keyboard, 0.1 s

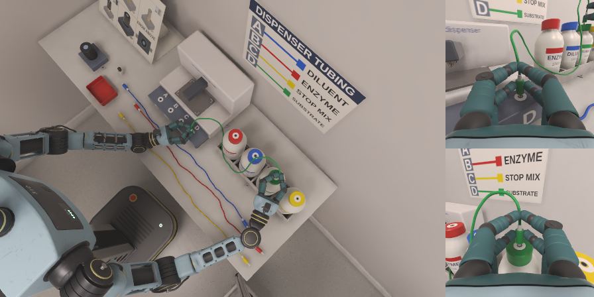R 195 943 151, 43 -9 90, 90 -2 -43, 0, tips 19 -5 131, 19 7 132, -19 12 131, -19 -13 130. L -132 1100 371, 97 -13 22, 23 5 -97, 0, tips 19 1 130, 19 -8 132, -19 -12 131, -19 13 131. Base. Camera 1197, 1 97 26, 100 -1 0

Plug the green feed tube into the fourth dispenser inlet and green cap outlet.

-
